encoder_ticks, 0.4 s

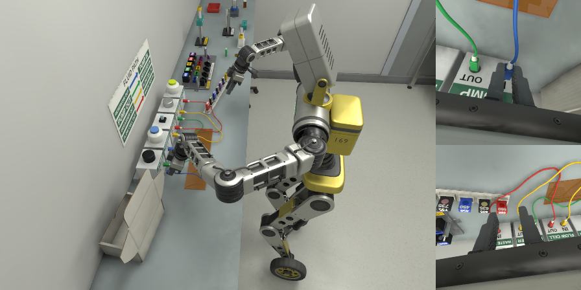R joints 98 74 -92 124 82 -73 34, 434 -271 159, 40 12 -91, -29 96 0, 32. L joints 91 43 -102 93 67 -66 65, 570 220 72, 43 6 -90, -14 99 0, 13. Torso joints 409. Base. Camera 168 928 1047, 18 -66 -72, -97 -24 -3
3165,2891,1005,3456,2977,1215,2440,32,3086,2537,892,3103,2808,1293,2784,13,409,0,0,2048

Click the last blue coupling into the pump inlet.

3165,2890,1005,3456,2976,1215,2440,32,3050,2494,895,3018,2802,1329,2757,0,410,0,0,2048
